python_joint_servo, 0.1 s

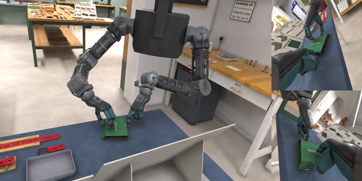R joints 39 31 -35 75 89 -63 -68, 620 -152 912, 17 26 -95, 21 93 30, 33, tips 20 28 123, 21 77 125, 4 77 125, -13 78 122. L joints 33 13 -56 100 6 -82 31, 522 -14 891, 9 18 -98, -92 39 -1, 0, tips 33 -78 94, 31 -110 121, 5 -40 64, -10 -38 59. Torso joints 388. Base. Camera 1342 63 1471, -89 -12 -45, -18 98 11
right.servo_j([0.679, 0.548, -0.607, 1.306, 1.561, -1.106, -1.182])
right.gripper.move(0.033)
right.move_thumb(0.020, 0.028, 0.123)
right.move_index(0.021, 0.077, 0.125)
right.move_middle(0.004, 0.077, 0.125)
right.move_ring(-0.013, 0.078, 0.122)
left.servo_j([0.583, 0.223, -0.972, 1.753, 0.099, -1.438, 0.540])
left.gripper.move(0.000)
left.move_thumb(0.033, -0.078, 0.094)
left.move_index(0.031, -0.110, 0.121)
left.move_middle(0.005, -0.040, 0.064)
left.move_ring(-0.010, -0.038, 0.059)
torso.move(0.388)
base.move(0.000, 0.000, 0.000)

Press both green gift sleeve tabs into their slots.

right.servo_j([0.675, 0.539, -0.583, 1.260, 1.606, -1.122, -1.228])
right.gripper.move(0.029)
right.move_thumb(0.025, 0.032, 0.122)
left.servo_j([0.586, 0.220, -0.973, 1.751, 0.106, -1.437, 0.532])
left.move_thumb(0.033, -0.078, 0.095)
left.move_index(0.035, -0.117, 0.118)
left.move_middle(0.005, -0.040, 0.065)
base.move(0.000, 0.000, -0.001)
